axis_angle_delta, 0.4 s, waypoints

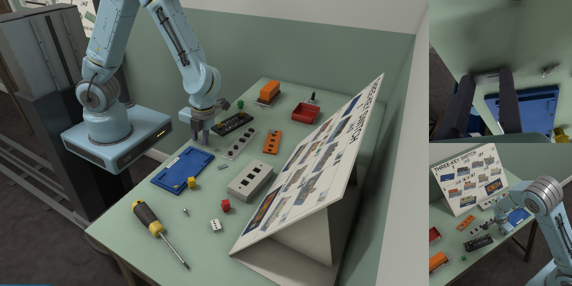R 463 42 18, -1 -1 -100, 100 0 -1, 28. Camera 856 -500 513, -44 67 -61, 84 54 -2

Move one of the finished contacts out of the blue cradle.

position: 0.0 0.1 -0.6; rotation: -0.14 -0.69 -0.71 0.7; gripper: 2.5
